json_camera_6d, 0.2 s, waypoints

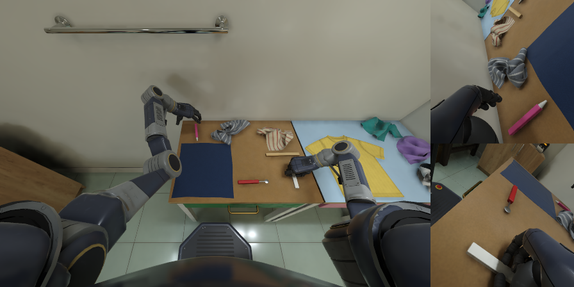R 381 159 709, 0 58 82, -100 -4 3, 5, tips 18 31 106, 18 60 109, 6 43 70, -10 40 62, -21 39 56. L -145 -114 775, -3 35 93, -99 12 -8, 96, tips 15 12 123, 21 -106 124, 4 -106 125, -13 -107 122, -28 -104 102. Base. Head 0 54. Camera 1448, 0 -58 -82
{"right": {"position": [0.381, 0.159, 0.709], "rotation": [-0.044, 0.815, -0.578, -0.999, -0.036, 0.025], "gripper": 0.005, "thumb": [0.018, 0.031, 0.106], "index": [0.018, 0.060, 0.109], "middle": [0.006, 0.043, 0.070], "ring": [-0.010, 0.040, 0.062], "little": [-0.021, 0.039, 0.056]}, "left": {"position": [-0.145, -0.114, 0.775], "rotation": [0.137, 0.928, -0.346, -0.990, 0.116, -0.080], "gripper": 0.096, "thumb": [0.015, 0.012, 0.123], "index": [0.021, -0.106, 0.124], "middle": [0.004, -0.106, 0.125], "ring": [-0.013, -0.107, 0.122], "little": [-0.028, -0.104, 0.102]}, "base": [0.000, 0.000, 0.000], "head": [0.002, 0.951]}

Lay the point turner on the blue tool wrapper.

{"right": {"position": [0.381, 0.159, 0.709], "rotation": [-0.051, 0.811, -0.582, -0.999, -0.040, 0.033], "gripper": 0.000, "thumb": [0.018, 0.034, 0.105], "index": [0.019, 0.054, 0.106], "middle": [0.006, 0.043, 0.067], "ring": [-0.010, 0.040, 0.060], "little": [-0.020, 0.039, 0.055]}, "left": {"position": [-0.145, -0.115, 0.774], "rotation": [0.141, 0.927, -0.347, -0.989, 0.120, -0.083], "gripper": 0.096, "thumb": [0.015, 0.012, 0.123], "index": [0.021, -0.106, 0.124], "middle": [0.004, -0.106, 0.125], "ring": [-0.013, -0.107, 0.122], "little": [-0.028, -0.104, 0.102]}, "base": [-0.001, 0.000, 0.000], "head": [-0.001, 0.951]}
